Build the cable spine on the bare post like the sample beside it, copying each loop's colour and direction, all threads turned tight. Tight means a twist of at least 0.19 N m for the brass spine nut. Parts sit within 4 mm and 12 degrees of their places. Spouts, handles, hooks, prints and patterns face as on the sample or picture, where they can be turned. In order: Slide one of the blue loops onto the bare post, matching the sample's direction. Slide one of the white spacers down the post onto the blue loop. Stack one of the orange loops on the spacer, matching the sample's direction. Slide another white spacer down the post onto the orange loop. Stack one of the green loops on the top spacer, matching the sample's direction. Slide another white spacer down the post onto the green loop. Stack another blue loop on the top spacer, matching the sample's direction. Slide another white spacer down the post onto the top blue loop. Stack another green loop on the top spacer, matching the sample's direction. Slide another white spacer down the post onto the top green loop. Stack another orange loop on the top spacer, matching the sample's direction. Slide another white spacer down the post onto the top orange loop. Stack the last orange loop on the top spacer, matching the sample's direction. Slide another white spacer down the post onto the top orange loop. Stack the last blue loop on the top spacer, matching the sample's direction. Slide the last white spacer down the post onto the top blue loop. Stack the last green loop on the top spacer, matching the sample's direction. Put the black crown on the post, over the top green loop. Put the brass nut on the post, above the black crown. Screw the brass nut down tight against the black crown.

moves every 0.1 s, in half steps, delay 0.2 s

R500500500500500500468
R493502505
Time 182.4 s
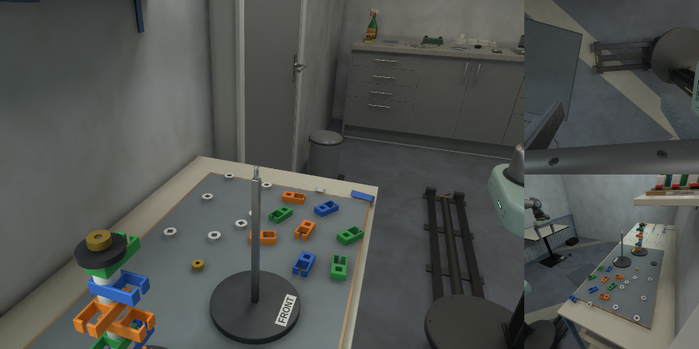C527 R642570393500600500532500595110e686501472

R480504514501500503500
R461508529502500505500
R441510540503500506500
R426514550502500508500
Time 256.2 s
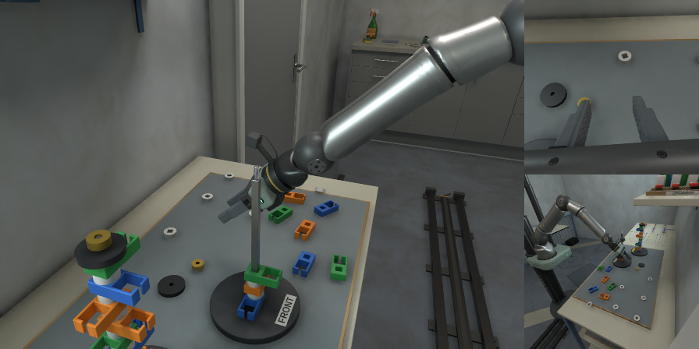C527 R478609420428566519524499597047e590515392

R415536544502496505500
R420538540502496505500
R437536531
R462534518501498503500
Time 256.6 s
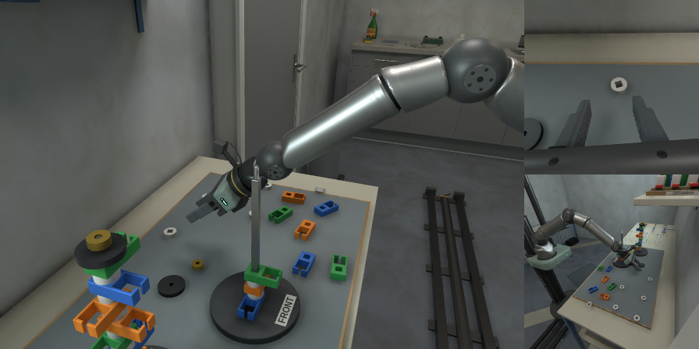C527 R459617431425564517522499598047e580533405

R482522504
R494510499
hold
hold
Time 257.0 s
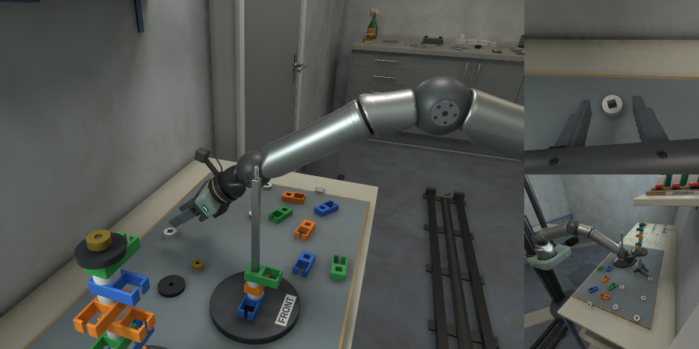C527 R450624436423562517521499598047e575548411

hold
R490510501499502502500
R479524504
R472540505500502500500
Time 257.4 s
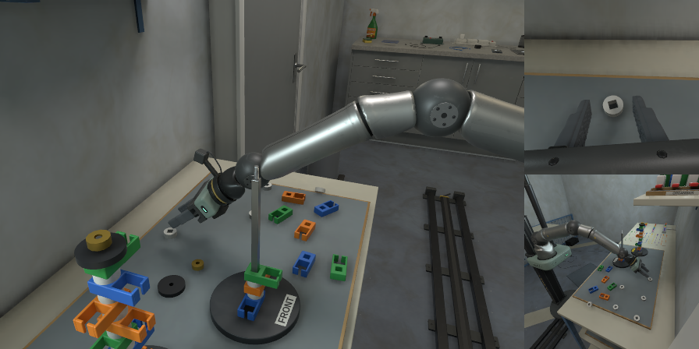C527 R450624435423562517521499598047e575548411

R474546506500504500500
R483540502
R493526501499500502500
R499510502
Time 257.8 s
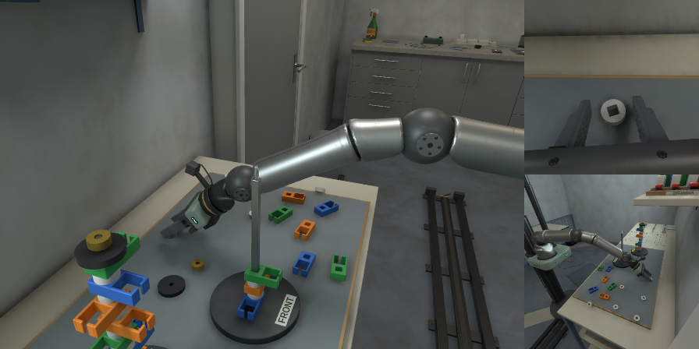C527 R444633436423562518523500597047e572561410

hold
hold
hold
R500500500500500500460
R500500500500500500460
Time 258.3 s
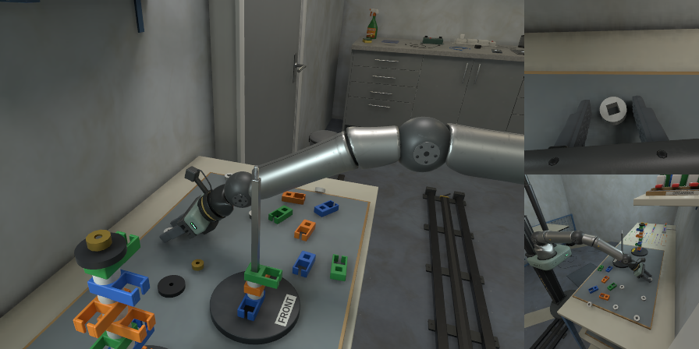C527 R444635436423561518523500597047e571565410

R500500500500500500460
R500500500500500500490
R500498500500500500490
R500484500500500500490
R504466497
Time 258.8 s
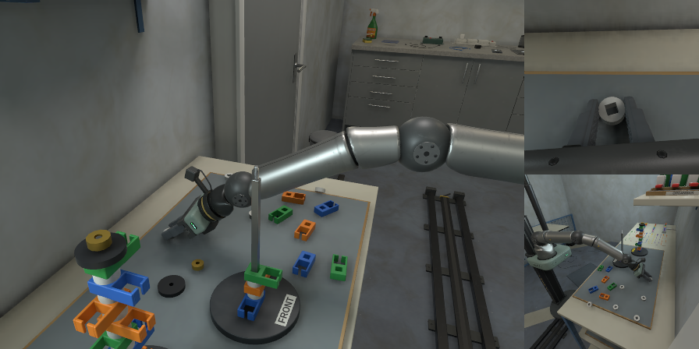C527 R444635437423561518523500597028e571565410

R511442488
R520420477500502500500
R530408467
R538408462499502497500
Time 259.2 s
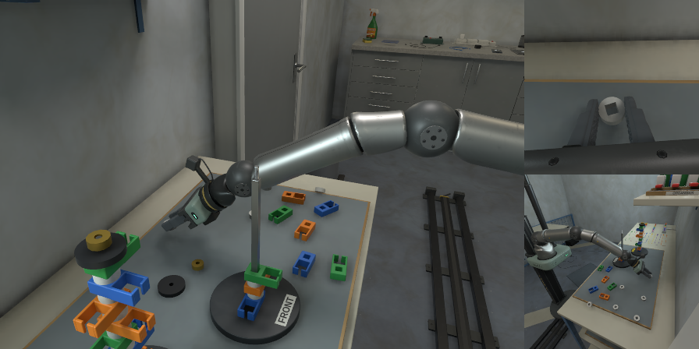C527 R445625435423561518523500597028e572557410

R541408459499504497500
R541410456500504500500
R542412455500506500500
R543414456501506498500
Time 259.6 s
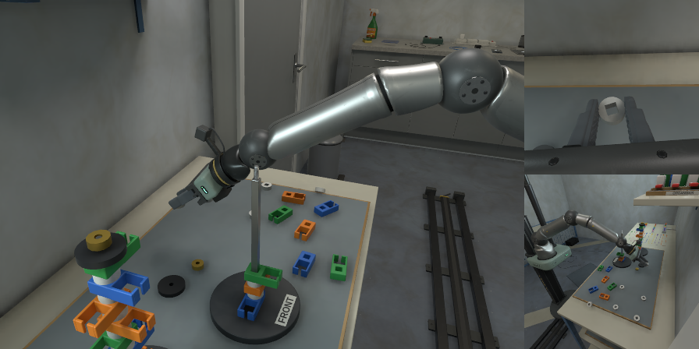C527 R454605426423561519525501597028e579534401

R544416451501506498500
R547418449500508500500
R549422445500510500500
R552424444500510500500
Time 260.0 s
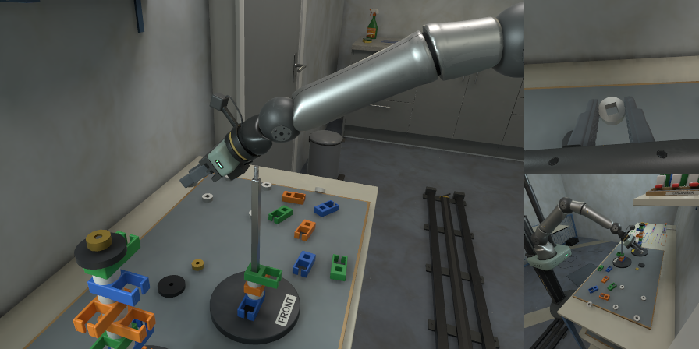C527 R464586416424561523529500596028e589517389

R553430443500512500500
R557434440501514498500
R561440433501516498500e563468430
R563450432500518500500
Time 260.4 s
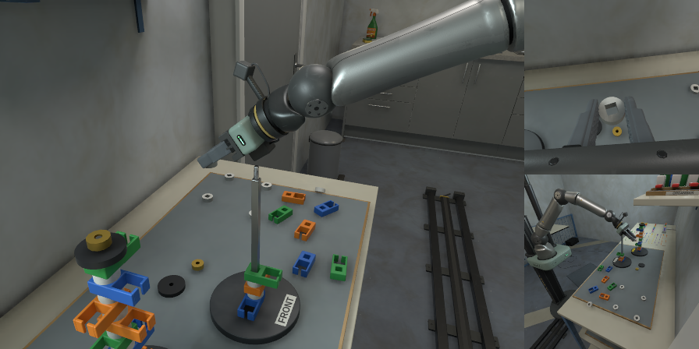C527 R476570404426561529537501593028e601505374

R563462432500522500500
R562474431501522498500
R547486446503518499500
R531494465503514499500
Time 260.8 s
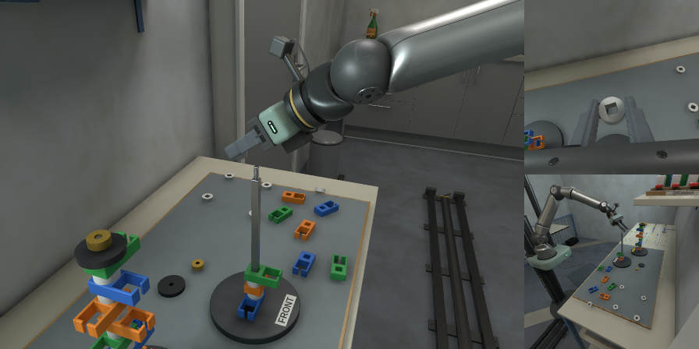C527 R490560389431561539550501587028e615499359

R514500483
R504502493500502500500
hold
hold
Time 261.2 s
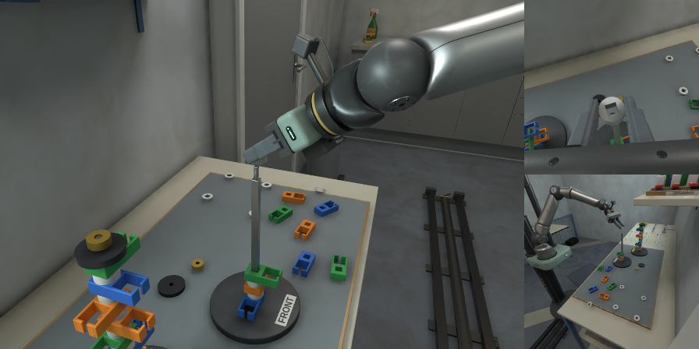C527 R496558383435561545557500582028e622500350

R498510499
R497520501500498500500
R497528501
R500530500
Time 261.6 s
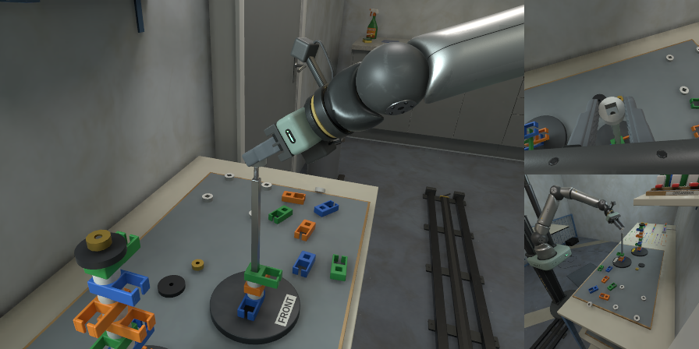C527 R496560383435561545557500582028e621500350

R501526498
R500518500
R500514500
R500510500
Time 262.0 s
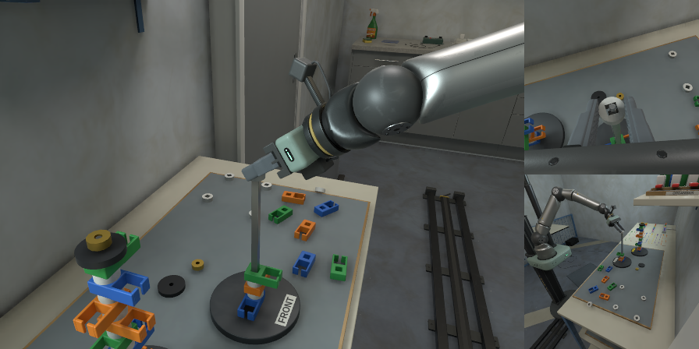C527 R496566383435561544556500583028e620502348

R500506500
hold
R500500500
hold
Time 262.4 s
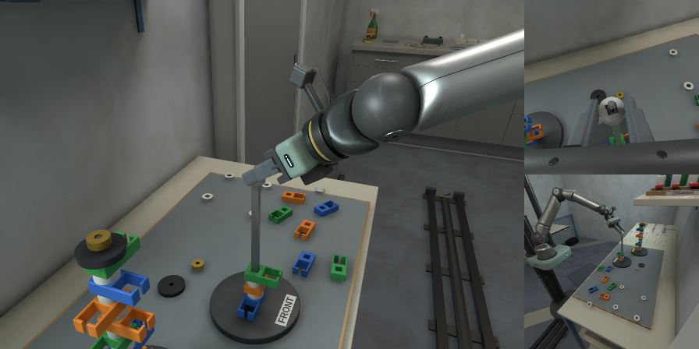C527 R496568383435561544556500583028e619503347

R500502500
R500516500
R500536500
R498562499
R500584500
R498594499
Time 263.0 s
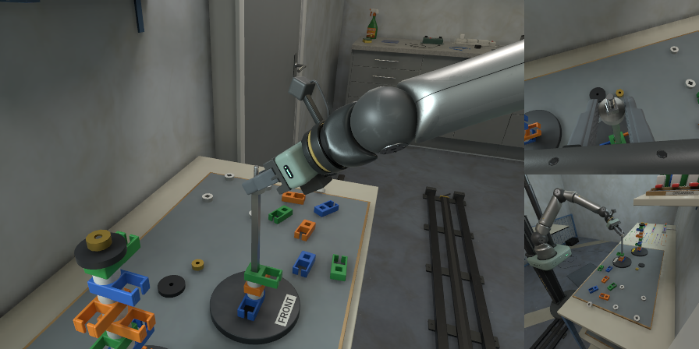C527 R496573383435561544556500583028e618504346

R500596500
R500596500
R500594500
R500582500
